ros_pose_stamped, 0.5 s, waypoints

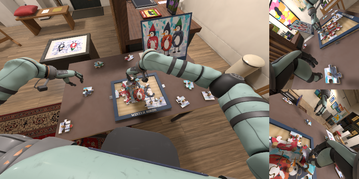R 462 87 75, 0 0 -100, 19 98 0, 4, tips 13 32 105, 20 49 105, 5 49 105. L 368 387 113, 0 0 -100, -76 64 0, 26, tips 13 -20 105, 20 -58 106, 5 -59 106. Camera 143 -5 529, 48 12 -87, 18 -98 -4
right_pose: {position: {x: 0.4623, y: 0.0869, z: 0.0749}, orientation: {x: -0.096, y: -0.995, z: 0.002, w: 0.001}}
right_gripper: {position: 0.0041}
right_thumb: {thumb_x: 0.0126, thumb_y: 0.0320, thumb_z: 0.1046}
right_index: {index_x: 0.0200, index_y: 0.0485, index_z: 0.1055}
right_middle: {middle_x: 0.0051, middle_y: 0.0488, middle_z: 0.1048}
left_pose: {position: {x: 0.3683, y: 0.3874, z: 0.1125}, orientation: {x: -0.422, y: 0.907, z: 0.001, w: 0.001}}
left_gripper: {position: 0.0262}
left_thumb: {thumb_x: 0.0128, thumb_y: -0.0198, thumb_z: 0.1047}
left_index: {index_x: 0.0199, index_y: -0.0584, index_z: 0.1058}
left_middle: {middle_x: 0.0055, middle_y: -0.0588, middle_z: 0.1056}

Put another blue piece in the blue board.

right_pose: {position: {x: 0.4388, y: 0.1718, z: 0.0723}, orientation: {x: 0.156, y: -0.988, z: 0.000, w: 0.001}}
right_gripper: {position: 0.0000}
right_thumb: {thumb_x: 0.0137, thumb_y: 0.0419, thumb_z: 0.1015}
right_index: {index_x: 0.0186, index_y: 0.0424, index_z: 0.1034}
right_middle: {middle_x: 0.0056, middle_y: 0.0455, middle_z: 0.1037}
left_pose: {position: {x: 0.3683, y: 0.3877, z: 0.1124}, orientation: {x: -0.421, y: 0.907, z: 0.000, w: 0.001}}
left_gripper: {position: 0.0266}
left_thumb: {thumb_x: 0.0130, thumb_y: -0.0196, thumb_z: 0.1047}
left_index: {index_x: 0.0200, index_y: -0.0584, index_z: 0.1058}
left_middle: {middle_x: 0.0054, middle_y: -0.0589, middle_z: 0.1056}
